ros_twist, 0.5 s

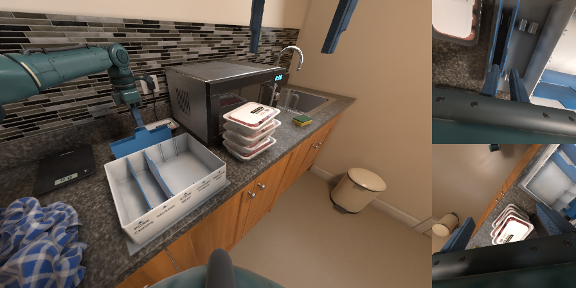R 401 -114 1314, 0 0 -100, 0 100 0, 110. L 591 303 1072, 0 -1 -100, -75 -66 0, 21. Base. Head 1 37. Camera 116 2 1324, 80 2 -60, 2 -100 0

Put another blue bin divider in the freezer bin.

right_twist: {linear: {x: 0.000, y: 0.000, z: 0.000}, angular: {x: 0.00, y: 0.00, z: 0.00}}
right_gripper: {position: 0.110}
left_twist: {linear: {x: -0.002, y: 0.002, z: -0.080}, angular: {x: 0.00, y: 0.00, z: -0.02}}
left_gripper: {position: 0.021}
cmd_vel: {linear: {x: 0.000, y: 0.000}, angular: {z: 0.000}}
head: {pan: 0.00, tilt: 0.00}
